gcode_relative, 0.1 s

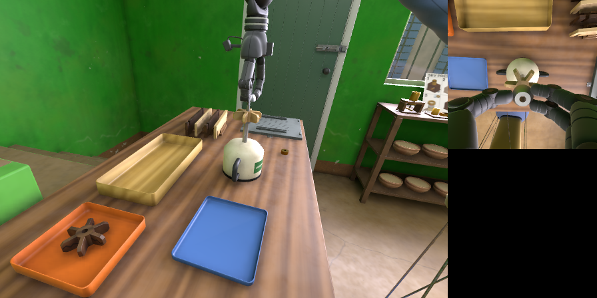R 745 -82 250, -1 1 -100, 5 -100 -1, 29, tips 0 -28 158, 15 23 160, -15 24 160. Camera 586 527 394, 32 -84 -45, -93 -38 5

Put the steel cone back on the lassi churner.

G91 G1 X-0.2 Y-0.2 Z-1.8 A0.0 B0.0 C0.0 S13.8
